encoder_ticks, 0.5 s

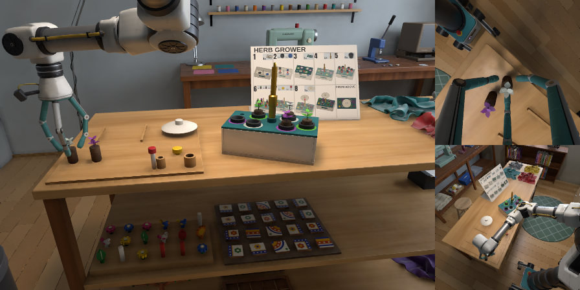R joints 59 17 -86 94 60 -87 65, 523 36 56, 0 0 -100, 98 21 0, 46, tips 0 -30 199, 25 15 199, -25 14 199. Torso joints 506. Base. Camera -301 -303 408, 91 -9 -41, -11 -99 -2
2725,2243,1065,3116,2732,1063,2785,46,0,-30,199,25,15,199,-25,14,199,506,0,0,2048

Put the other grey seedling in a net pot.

2724,2244,1064,3113,2731,1066,2782,31,0,-22,199,16,9,198,-16,9,198,506,0,0,2048
